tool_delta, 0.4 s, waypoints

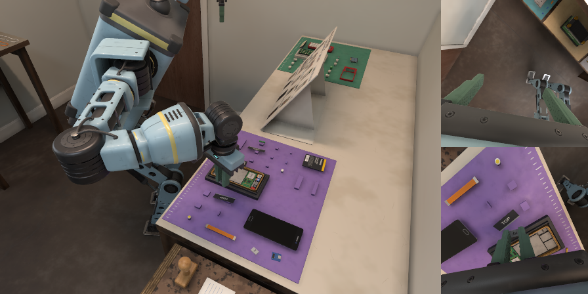R 6 623 541, -1 100 -1, -68 0 74, 16. L 6 481 1451, 0 100 0, 1 0 -100, 110. Base. Camera 689, 0 68 74, 100 0 0

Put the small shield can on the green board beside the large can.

R450482500502497584498 L500500500 B500500500
